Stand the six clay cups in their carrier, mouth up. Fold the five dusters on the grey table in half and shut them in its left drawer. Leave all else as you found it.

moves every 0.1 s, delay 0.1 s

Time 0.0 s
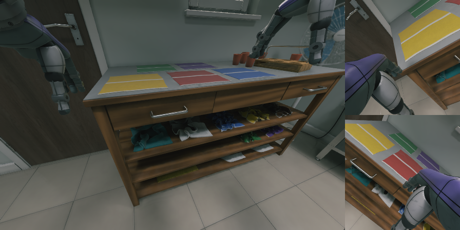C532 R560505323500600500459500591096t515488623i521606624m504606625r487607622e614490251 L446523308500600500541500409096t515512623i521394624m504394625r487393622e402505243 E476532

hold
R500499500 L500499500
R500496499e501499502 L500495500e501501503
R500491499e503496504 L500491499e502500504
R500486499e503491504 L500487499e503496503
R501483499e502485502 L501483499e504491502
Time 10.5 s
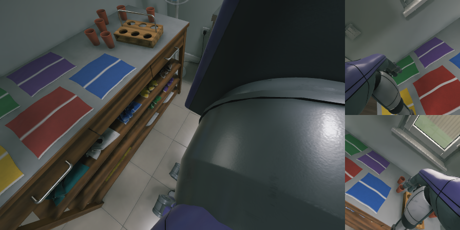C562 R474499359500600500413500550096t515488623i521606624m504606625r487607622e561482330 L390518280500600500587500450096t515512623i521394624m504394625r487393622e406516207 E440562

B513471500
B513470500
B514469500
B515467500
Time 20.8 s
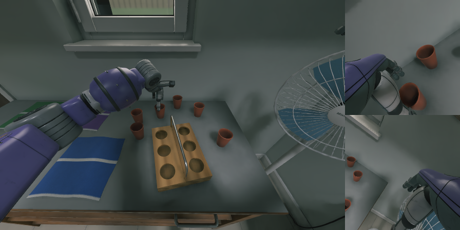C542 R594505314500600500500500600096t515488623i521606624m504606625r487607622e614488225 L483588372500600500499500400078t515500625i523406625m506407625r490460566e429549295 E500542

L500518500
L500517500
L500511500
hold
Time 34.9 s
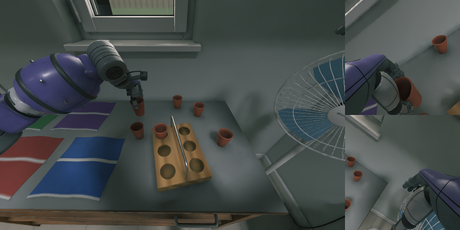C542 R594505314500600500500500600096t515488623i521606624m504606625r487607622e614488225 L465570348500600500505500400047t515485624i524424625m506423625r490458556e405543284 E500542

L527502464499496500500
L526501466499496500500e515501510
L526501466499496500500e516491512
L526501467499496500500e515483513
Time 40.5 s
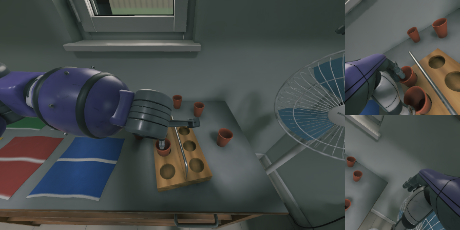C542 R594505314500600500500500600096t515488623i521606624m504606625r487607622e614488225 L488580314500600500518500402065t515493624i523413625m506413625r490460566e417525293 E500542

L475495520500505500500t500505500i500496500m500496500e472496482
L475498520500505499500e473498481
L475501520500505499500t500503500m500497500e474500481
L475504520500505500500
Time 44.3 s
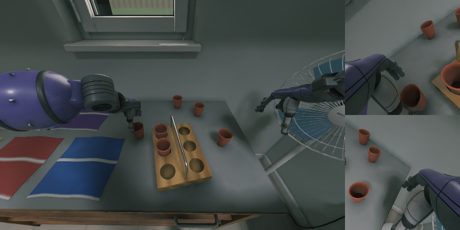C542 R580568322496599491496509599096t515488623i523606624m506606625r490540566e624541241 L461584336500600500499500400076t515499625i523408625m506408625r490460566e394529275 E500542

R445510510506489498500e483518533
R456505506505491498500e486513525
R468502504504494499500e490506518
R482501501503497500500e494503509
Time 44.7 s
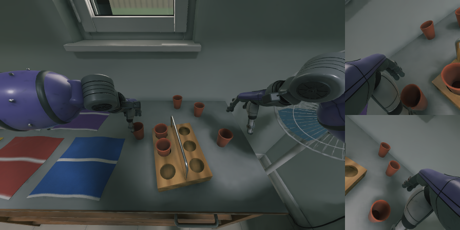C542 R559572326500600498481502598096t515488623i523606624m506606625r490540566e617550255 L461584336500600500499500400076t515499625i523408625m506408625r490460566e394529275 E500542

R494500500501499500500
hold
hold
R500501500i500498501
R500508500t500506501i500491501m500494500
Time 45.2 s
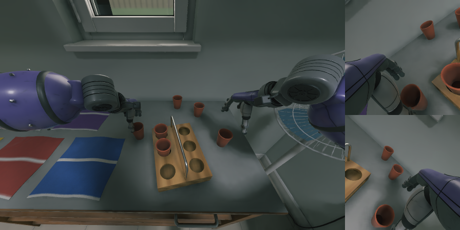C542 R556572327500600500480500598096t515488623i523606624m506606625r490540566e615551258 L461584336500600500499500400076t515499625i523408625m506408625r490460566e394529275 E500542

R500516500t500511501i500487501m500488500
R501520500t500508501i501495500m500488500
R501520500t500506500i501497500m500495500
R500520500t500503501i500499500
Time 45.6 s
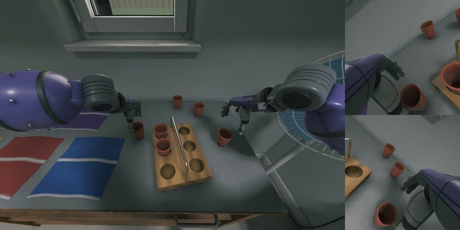C542 R556577327500600500480500598083t515497624i523594626m506595625r490540566e615553256 L461584336500600500499500400076t515499625i523408625m506408625r490460566e394529275 E500542

R500518500501499500500t500513501i499493500m500495500r500500498
R500511500t500502500i499500500m500499500r500500499
Rt500510500i500496501m500495500r500500498
Rt500495499i501502500m501501500r500500501
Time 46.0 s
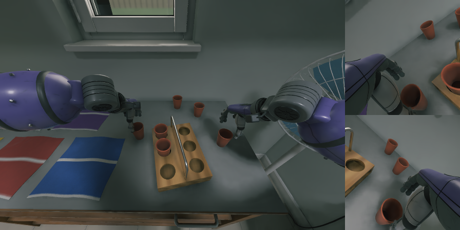C542 R556584327500600500479500598071t515506625i523591626m506592625r490540565e616555254 L461584336500600500499500400076t515499625i523408625m506408625r490460566e394529275 E500542

hold
R500501500i500502499m500502500
R500508500t500498500
R499515500
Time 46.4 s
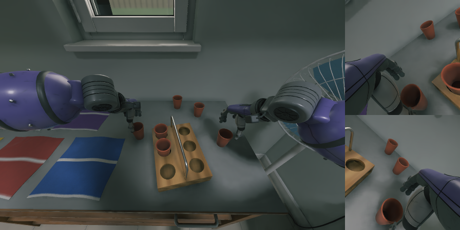C542 R556584327500600501479499598076t515502624i524592626m507592625r490540566e616555254 L461584336500600500499500400076t515499625i523408625m506408625r490460566e394529275 E500542

R499517500
R499518500
R499518500
R499517500
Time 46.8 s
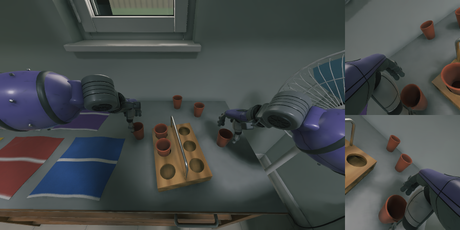C542 R556591327500600501479499598076t515501625i524592625m506592625r490540566e616557252 L461584336500600500499500400076t515499625i523408625m506408625r490460566e394529275 E500542

R500510500
R500504500
hold
Rt500502500i500496500m500497500
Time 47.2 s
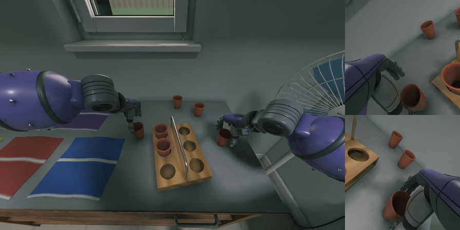C542 R556596327500600500479500598076t515501625i524592625m506592625r490540566e615559251 L461584336500600500499500400076t515499625i523408625m506408625r490460566e394529275 E500542

Rt500504500i500494500m500495500
Rt500504500i500494500m500495500
Rt500504500i500494500m500495500
Rt500504500i500495500m500495500
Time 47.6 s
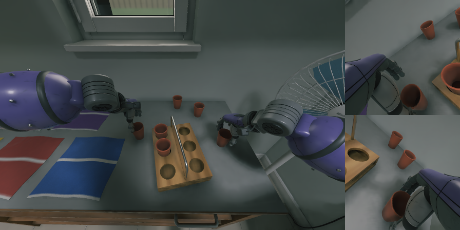C542 R556596327500600500479500598067t515505625i524586625m506587625r490540566e615559251 L461584336500600500499500400076t515499625i523408625m506408625r490460566e394529275 E500542

Rt500504500i500495500m500495500
Rt500504500i500495500m500495500
Rt500504500i500495500m500495500
Rt500504500i500495500m500495500
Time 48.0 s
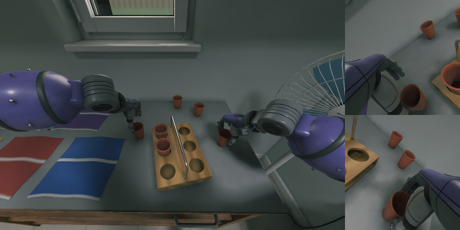C542 R556596327500600501479499598056t515510625i523579625m506581625r490540566e615559251 L461584336500600500499500400076t515499625i523408625m506408625r490460566e394529275 E500542

Rt500504500i500495500m500495500
Rt500504500i501500500m500495500
Rt500499500i500501500m500495500
Rt500501500i500499500m500499500
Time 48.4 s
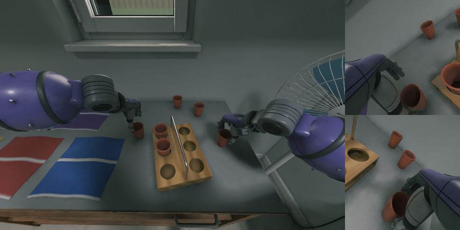C542 R556596327500600501479499598050t515512625i524577625m506576626r490540566e615559251 L461584336500600500499500400076t515499625i523408625m506408625r490460566e394529275 E500542

Rt500507500i499496500m500498499r500500499
Rt501514498i499494499m500496498r500500497
Rt501516498i499493499m500493498
Rr500500497
Rt500515498i500491499m500492498r500500497
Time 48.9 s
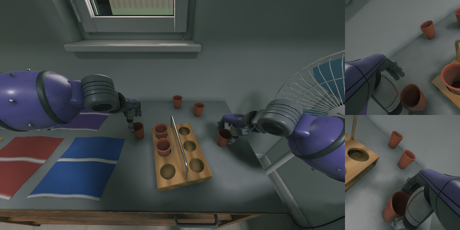C542 R556596327500600501479500598047t515514624i523576625m506575625r490540563e615559251 L461584336500600500499500400076t515499625i523408625m506408625r490460566e394529275 E500542

hold
Rr500501497
hold
R500497500t501515498r500501497
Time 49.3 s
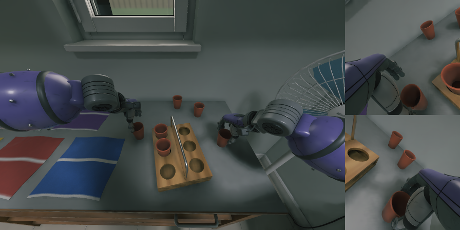C542 R556596327500600501479499598047t515514624i524576625m506575625r490541560e615559251 L461584336500600500499500400076t515499625i523408625m506408625r490460566e394529275 E500542

R499486500
R498474500
R497471500r500501498
R495474500
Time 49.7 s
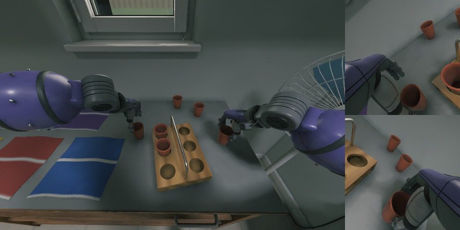C542 R555589327500600501479499598047t515514624i524576625m506575625r490541557e615558253 L461584336500600500499500400076t515499625i523408625m506408625r490460566e394529275 E500542

R489480502
R482484504
R473488507
R467490509e477506532
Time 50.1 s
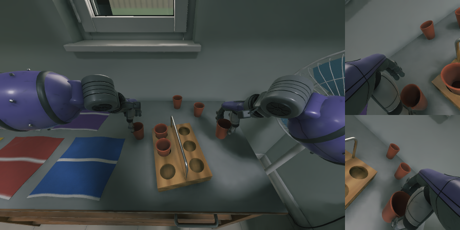C542 R549581328500600501479499598047t515514624i524576625m506575625r490542556e612557259 L461584336500600500499500400076t515499625i523408625m506408625r490460566e394529275 E500542

R464493509e474505532
R465496509
R468498508
R471499507
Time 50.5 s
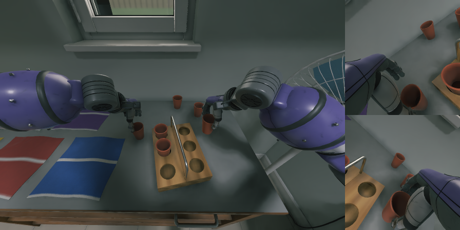C542 R535578332500600500479500598047t515514624i524576625m506575625r490542556e602560272 L461584336500600500499500400076t515499625i523408625m506408625r490460566e394529275 E500542

R474500507
R474502506
R474503506
R475504506
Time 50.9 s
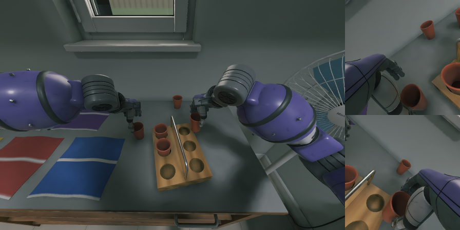C542 R523579334500600500479500598047t515514624i524576625m506575625r490542556e592562280 L461584336500600500499500400076t515499625i523408625m506408625r490460566e394529275 E500542

R476506505
R478508504
R486505503t502515498r500501500
hold
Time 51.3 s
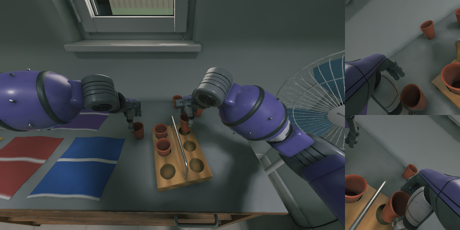C542 R514581336500600500479500598047t515514624i524576625m506575625r490542556e583564284 L461584336500600500499500400076t515499625i523408625m506408625r490460566e394529275 E500542

hold
hold
R501507500
R501514500
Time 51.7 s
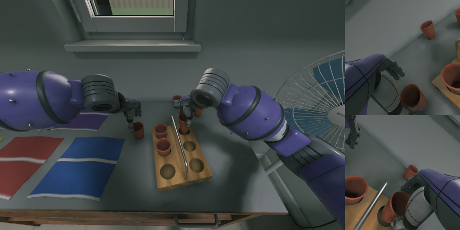C542 R514581337500600501479499598047t516513624i524576625m506575625r490543556e582564285 L461584336500600500499500400076t515499625i523408625m506408625r490460566e394529275 E500542

R501517500
R501514500
R500513500e503503497
R500512500
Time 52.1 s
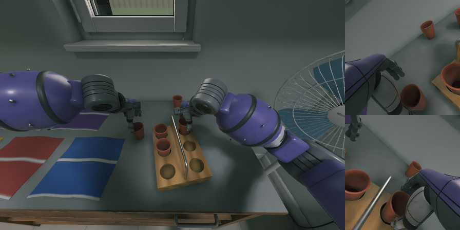C542 R514588337500600500479500598047t516513624i524576625m506575625r490543556e583567283 L461584336500600500499500400076t515499625i523408625m506408625r490460566e394529275 E500542

R500509500
R500506500
R500504500
R500504500
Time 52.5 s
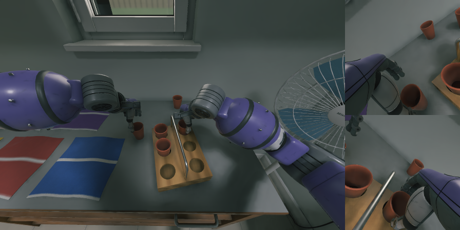C542 R514591337500600501479499598047t516513624i524576625m506575625r490543556e584568282 L461584336500600500499500400076t515499625i523408625m506408625r490460566e394529275 E500542

hold
hold
hold
R500501500t500508499i499496499m500496499
Rt499500500i500499500m500499500
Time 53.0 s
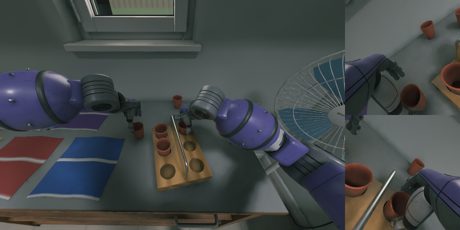C542 R514592337500600501479499598047t516513624i524576625m506574625r490543556e584568281 L461584336500600500499500400076t515499625i523408625m506408625r490460566e394529275 E500542

Rt500499500i500501500m500501500
Rt500499500i500502500m500502500
Rt501499500i500503500m500503500
Rt500498500i500503500m500503500
Rt500495500i500507500m500508500r500498504
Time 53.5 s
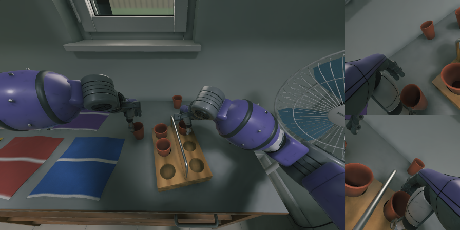C542 R514592337500600501479500598052t516511624i524578625m506577625r490543556e584568281 L461584336500600500499500400076t515499625i523408625m506408625r490460566e394529275 E500542

Rt500497500r500499505
Rt500499500r500499505
Rt500501500r500499505
R500497500r500499505
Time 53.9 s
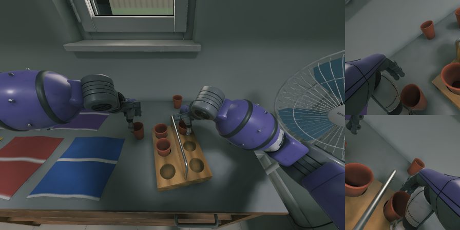C542 R514592337500600501479499598062t515508624i524584625m506584625r490542561e584568281 L461584336500600500499500400076t515499625i523408625m506408625r490460566e394529275 E500542

R500494499r500499504
R500489499
R500484499
R500480499
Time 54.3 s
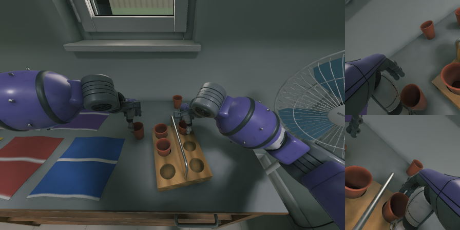C542 R514589336500600501479499598061t515508624i524585625m506585625r490540566e584567282 L461584336500600500499500400076t515499625i523408625m506408625r490460566e394529275 E500542

R500479500
R500484500
hold
R500498500
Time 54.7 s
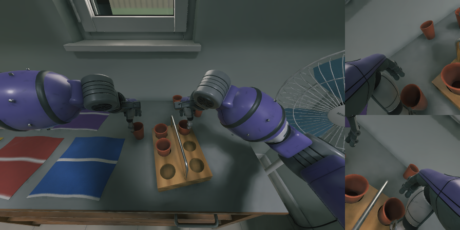C542 R514582336500600501479499598061t515508624i524585625m506585625r490540566e583564284 L461584336500600500499500400076t515499625i523408625m506408625r490460566e394529275 E500542

hold
hold
R498495514t500498500i499503500m500503500
R497490529500499500500
R496489536t500495500i500505500m500505500
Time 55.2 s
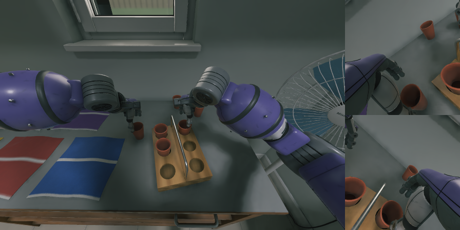C542 R513580340500600501479499598064t515508624i524586625m506586625r490540566e582563285 L461584336500600500499500400076t515499625i523408625m506408625r490460566e394529275 E500542

R496491536500499500500t500498500i500502500m500502500
R496494536500499500500t500495500i500504500m500505500e486486512
R496496537
R496499539501499500500
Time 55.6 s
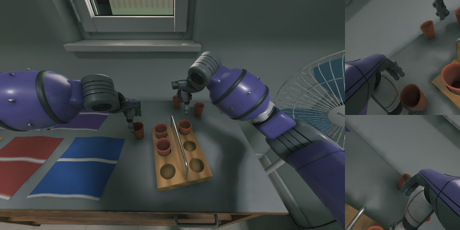C542 R512577355500600500477501597073t515503624i524591625m506591625r490540566e575558291 L461584336500600500499500400076t515499625i523408625m506408625r490460566e394529275 E500542

R496501539501499500500i500501500
R496504540
R496506540501499500500
R496509541
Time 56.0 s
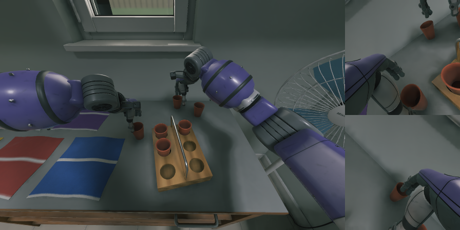C542 R510578372500600499476501597076t515501624i524592625m506593625r490540566e566553296 L461584336500600500499500400076t515499625i523408625m506408625r490460566e394529275 E500542

R496510541
R496510535
R497509528
R498509525501500501500
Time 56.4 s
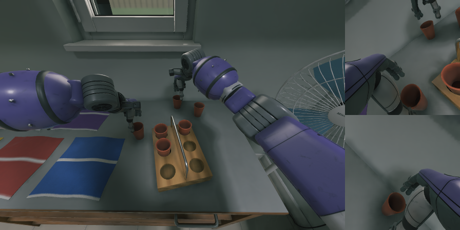C542 R509582387500600499475501597076t515501624i524592625m506593625r490540566e553546299 L461584336500600500499500400076t515499625i523408625m506408625r490460566e394529275 E500542

R498508520
R499505510501500500500
hold
hold
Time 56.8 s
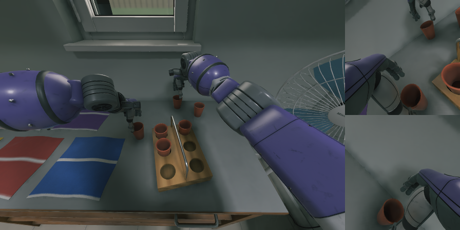C542 R508584393499600500475500597076t515501624i524592625m506593625r490540566e540539300 L461584336500600500499500400076t515499625i523408625m506408625r490460566e394529275 E500542

hold
R499507500
R499514500
R500519500e498503500
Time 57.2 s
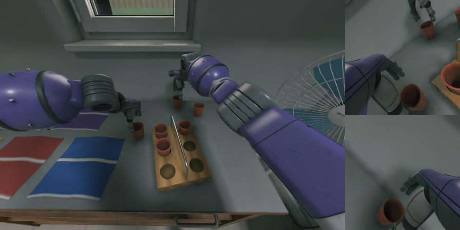C542 R508586393499600500475500597076t515501624i524592625m506593625r490540566e540540300 L461584336500600500499500400076t515499625i523408625m506408625r490460566e394529275 E500542

R500519500e498501500
R501518500e497501500
R500517500e494503499
R500510500
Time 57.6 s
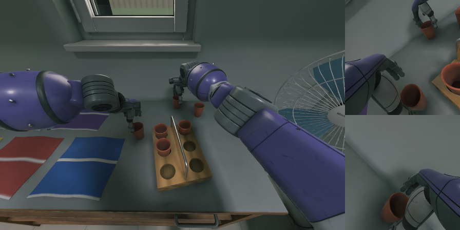C542 R508594393500600500475500597076t515501624i524592625m506593625r490540566e539541300 L461584336500600500499500400076t515499625i523408625m506408625r490460566e394529275 E500542

hold
hold
Rt500503500i500498500m500497500
Rt500505500i500495500m500495500
Rt500505500m500495500
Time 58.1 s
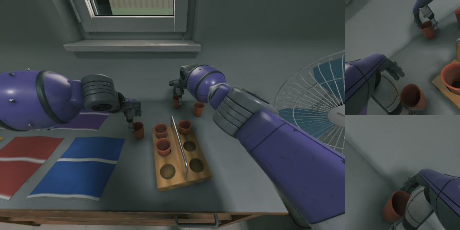C542 R508595393499600500475500597075t515502624i524592625m506592625r490540566e538542300 L461584336500600500499500400076t515499625i523408625m506408625r490460566e394529275 E500542

Rt500505500i500495500m500495500
Rt500505500i500495500m500495500
Rt500505500i500495500m500495500
Rt500504500i500495500m500495500
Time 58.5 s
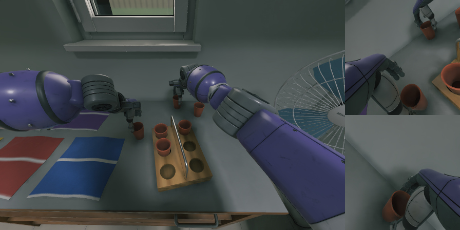C542 R508595393499600500475500597062t515508624i523585625m506585625r490540566e538542300 L461584336500600500499500400076t515499625i523408625m506408625r490460566e394529275 E500542

Rt500504500i500495500m500495500
Rt500504500i500495500m500495500
Rt500504500i500495500m500495500
Rt500499500i500499500m500495500
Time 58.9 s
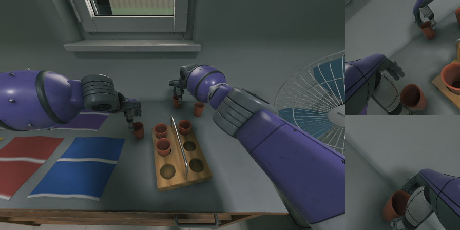C542 R508595393499600500475500597051t515513624i523579625m506579625r490540566e538542300 L461584336500600500499500400076t515499625i523408625m506408625r490460566e394529275 E500542

Rm500495500
Rt500503500i500498500m500499500
Rt500511499i500496499m500499499r500500499
Rt500516498i500493499m500496498r500500497
